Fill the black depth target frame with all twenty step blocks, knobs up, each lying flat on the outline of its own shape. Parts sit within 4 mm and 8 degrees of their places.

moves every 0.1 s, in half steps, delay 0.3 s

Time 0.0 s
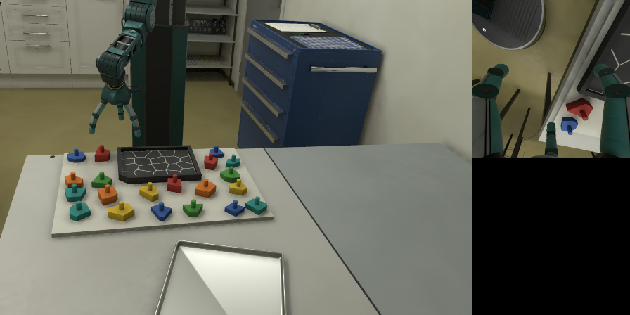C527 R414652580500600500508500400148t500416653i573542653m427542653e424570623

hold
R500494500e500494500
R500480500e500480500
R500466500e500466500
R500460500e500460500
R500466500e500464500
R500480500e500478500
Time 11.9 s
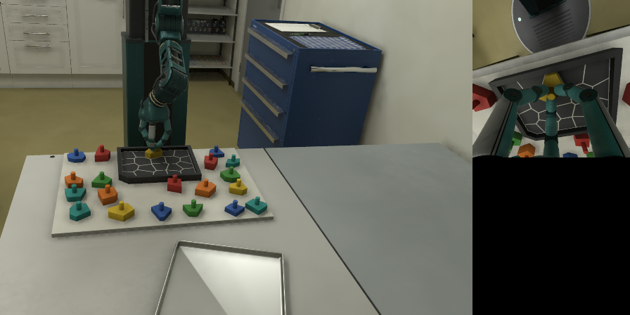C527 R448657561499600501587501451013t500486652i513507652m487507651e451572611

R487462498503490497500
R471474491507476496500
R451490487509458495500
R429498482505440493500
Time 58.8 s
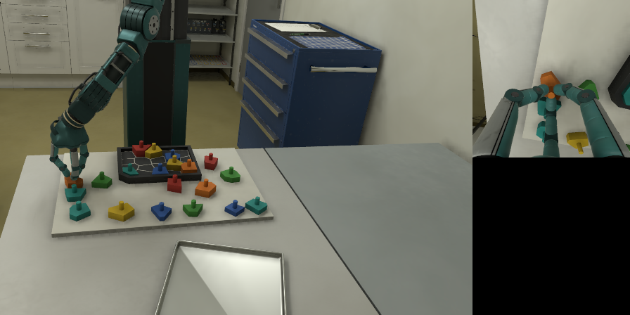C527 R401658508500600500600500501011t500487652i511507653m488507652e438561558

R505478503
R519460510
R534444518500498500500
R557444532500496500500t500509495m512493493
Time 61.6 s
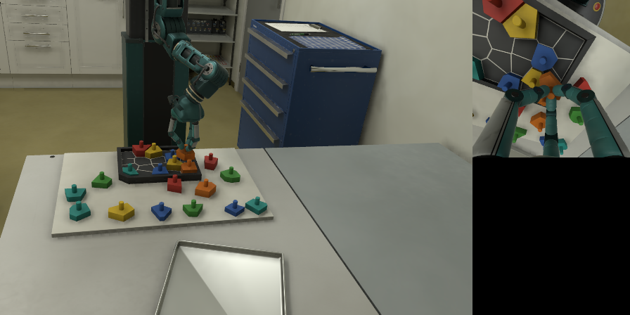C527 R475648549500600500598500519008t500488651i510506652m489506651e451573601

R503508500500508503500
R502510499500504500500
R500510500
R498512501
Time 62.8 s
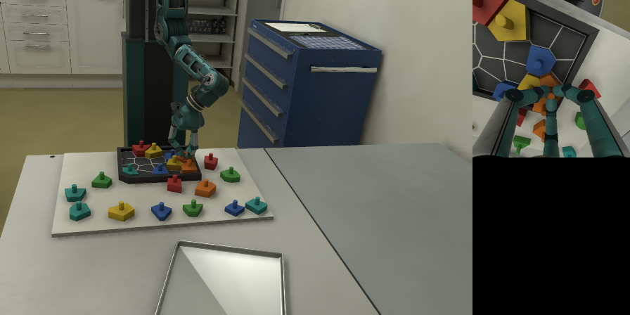C527 R475655549499600500599501510008t500488651i510506652m489506651e454573597

Rt500498500i502501499m498501499
hold
hold
R500496500t500499500i502501500
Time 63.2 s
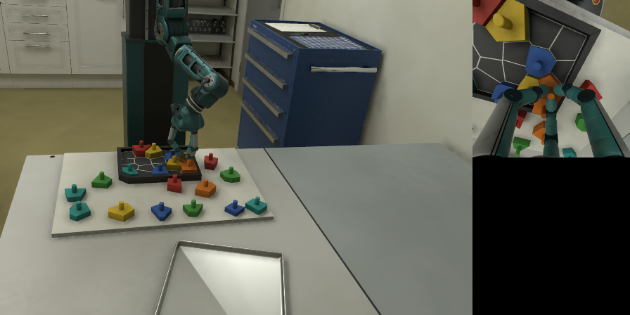C527 R475656549499600500599501510011t500486652i512507652m488507652e454573597

R500488500500500497500t500498501i502501501m499501501
R501476502500496497500t500497501i503502501m497502501
R505464503500492500500t500497501
R519466507500480500500
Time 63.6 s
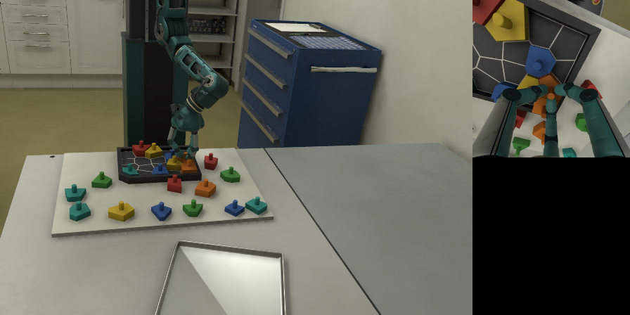C527 R475656549499600500599501510015t500485652i513508652m486508651e454573597

R536480511500462500500
R551492516500444500500
R562498520500432500500
R561502521502434499500
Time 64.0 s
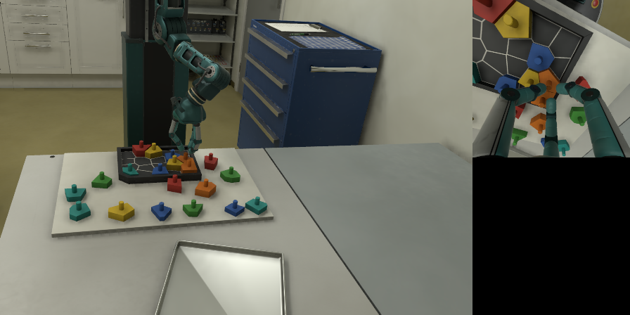C527 R477649550500600500598500518021t500481653i516509653m484509652e452573600

R551504519502442499500
R535510512502460499500
R518516505499480498500
R507514502499492498500
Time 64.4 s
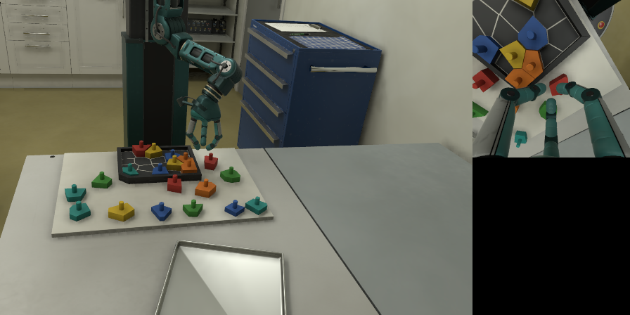C527 R490648554500600500580500560022t500481653i516509653m483510652e451573600

R503510500
R500506500
hold
hold
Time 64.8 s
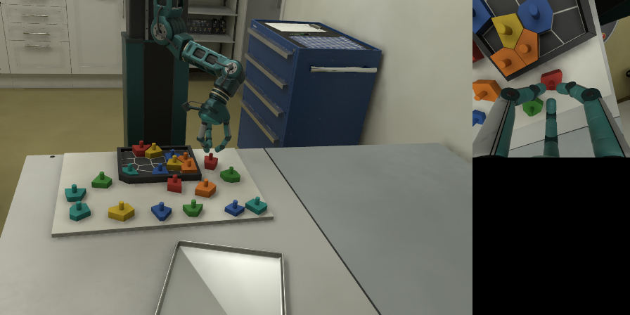C527 R495651555500600500566500575022t500481653i516509653m483510652e452573599

R500502500
R500508500
R502516499
R502520499
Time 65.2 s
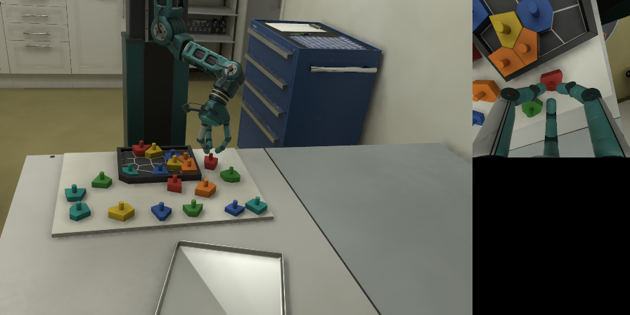C527 R495652555500600500566500575022t500481653i516509653m483510652e452573599

R500520500t500503500i497498500m502499500
R500516500t500505500i495497500m504498500
R500510500t500506500
Rt500505500i495497500m504498500
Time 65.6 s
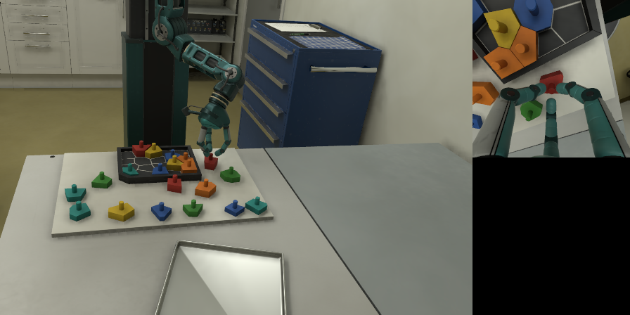C527 R495655555500600500566500575022t500481653i516509653m483510652e453573599

Rt500504500i499500500m504498501
Rt500501499i498499499m502499500
Rt500505497i493496496m505497497
Rt500509495i488493493m509495494
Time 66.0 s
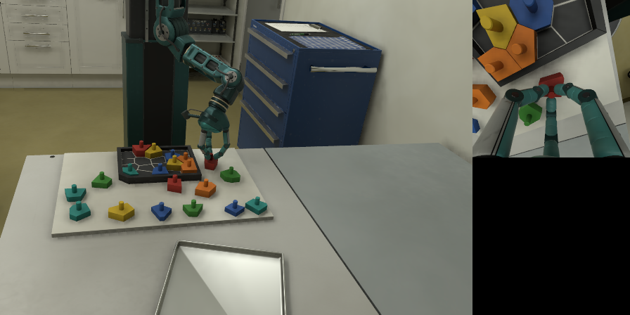C527 R495657555500600500566500575012t500487653i512507653m487508652e454573598

Rt500510495i486492492m511494493
R500492500t500510495m511494493
R498480501
R493460501500504500500
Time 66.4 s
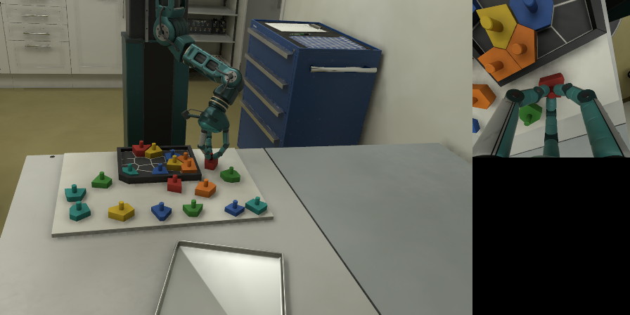C527 R495657555500600500566500575009t500488652i511507652m489506652e454573598

R483442499500512500500
R462438496500528500500t500511495i486491491m511494493
R438448496500544500500t500512494i484490490m513492492
R414466493500560500500t500513493i482489489m515491491
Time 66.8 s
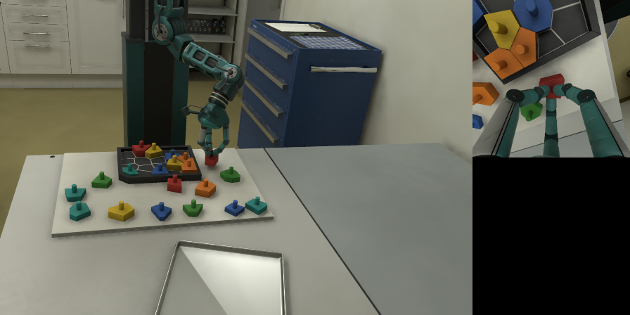C527 R494653556500600500567500574008t500489652i511506652m489506651e452573599

R396486490501572502500t500514493i481489488m516491490
R389496491501578502500t500514492
R393502493500576503500
R411510493500564503500
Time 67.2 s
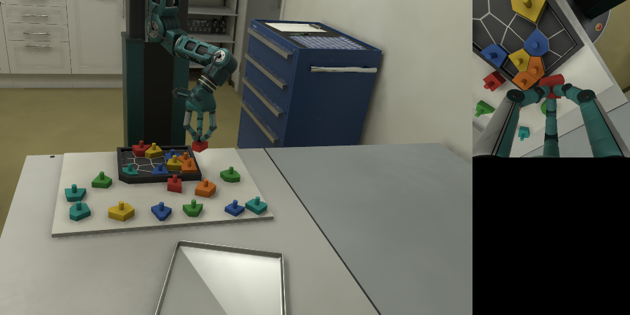C527 R482641554501600500587499550007t500489652i511506652m489506651e446572605

R432518495500548503500
R458526497498530501500
R479532497498514501500
R493526498
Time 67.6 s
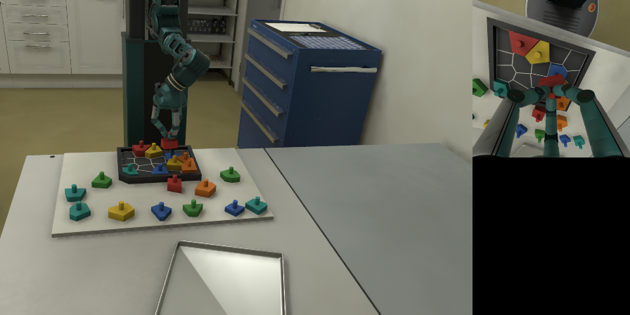C527 R459642553501600500600499498007t500489652i510506652m489506651e448572610

R499514498
Rt500511494i484491490m513493492
Rt500509495i487492492m510494494
R500500500
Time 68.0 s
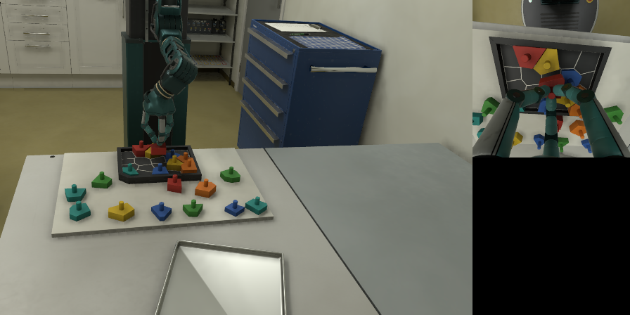C527 R453648552501600500599499483007t500489652i510506652m489506651e450572609

hold
R500502500501500502500
R500506500504494502500
R499508498508488501500
R500510500507490502500
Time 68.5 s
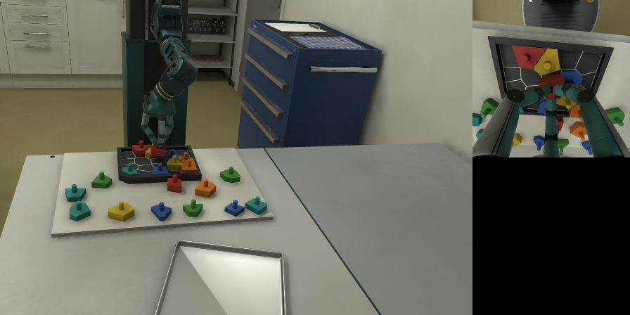C527 R453648552500600500599500484008t500489652i511506652m489506651e450572609

R500512500
R500514500
R500516500
R501518502
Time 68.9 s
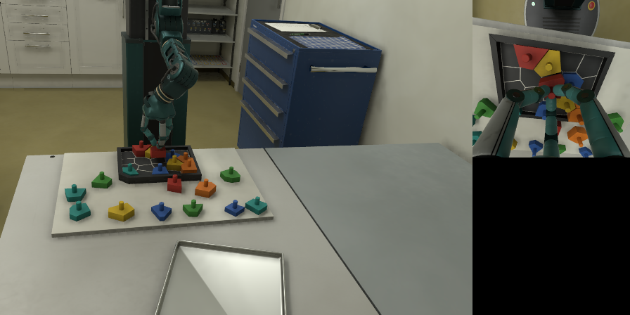C527 R453650552499600504599501489008t500489652i511506652m489506651e450572607

R503518503t500507497i490494495m508496496
R501512502t500502499i496498498m503499499
R500506500t500499500i501500500m499500500
Rt500499500m499501500
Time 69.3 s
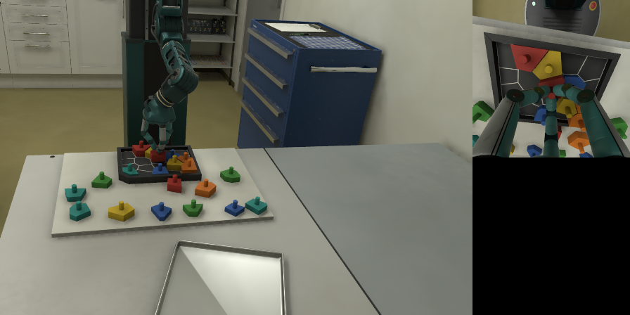C527 R453654552499600504599502490008t500489652i511506652m489506651e451572606

Rt500498500i501501500m498501500
Rt500498500i502501500m498501500
Rt500497500m498501500
R500498500t500498500
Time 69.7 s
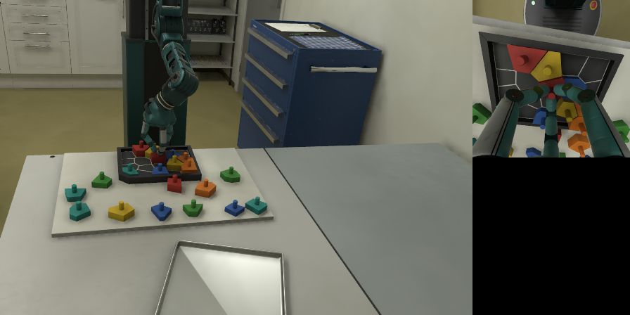C527 R453655552499600504599502490011t500487652i512507653m488507652e451572605

R500492500496500498500t500498500i502501500
R498484501492500497500t500497500i503502500m498501501
R496470498493498498500
R491462489497492500500
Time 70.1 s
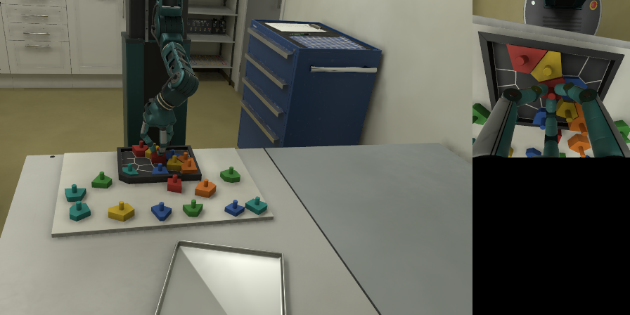C527 R453655552499600504599502490016t500484652i514508653m486508652e451572605

R476472473500480500500t500499500m499501500
R462486456500468500500
R448496437500454500500
R434500422500442500500
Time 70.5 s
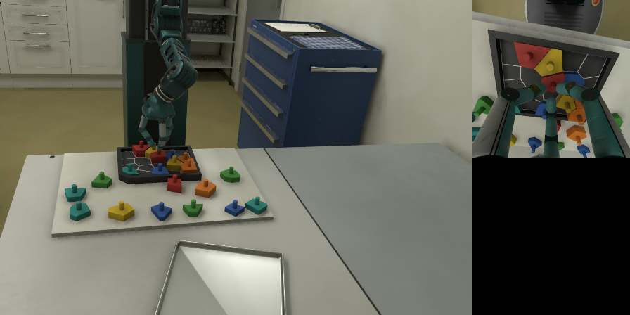C527 R452650551500600500600500492021t500481652i516509653m484509652e449572610

R428500417500438500500
R426500416498438501500
R428500417497438503500
R430500423497440503500
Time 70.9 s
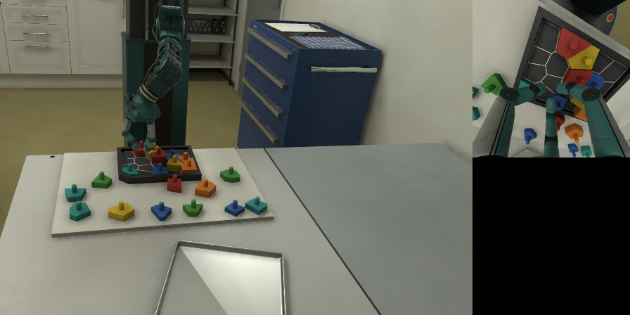C527 R441648538501600500597499525022t500481652i517510653m484509652e453572606

R442504437497452503500
R457510450498466501500
R476518470498480501500
R489524488497490500500
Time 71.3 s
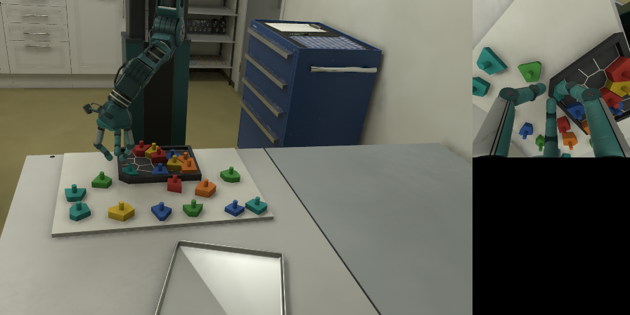C527 R426648521501600501575499566022t500481652i517510653m484509652e452572594

R499520498
R500512500
R500506500500500500500
hold
